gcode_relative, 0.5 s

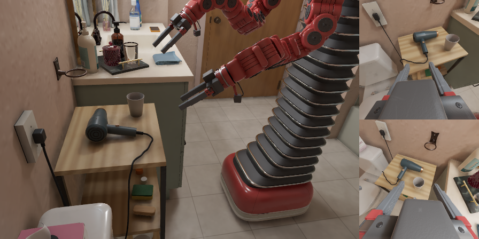R 733 125 1088, 72 19 -67, 26 -97 0, 80. L 687 395 986, 76 -21 -62, -26 -97 0, 52. Camera 847 1102 1370, -18 -83 -53, -98 18 4

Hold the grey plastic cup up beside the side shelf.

T1 G91 G1 X-0.1 Y-0.4 Z-41.9
T2 G91 G1 X0.4 Y0.6 Z-42.7
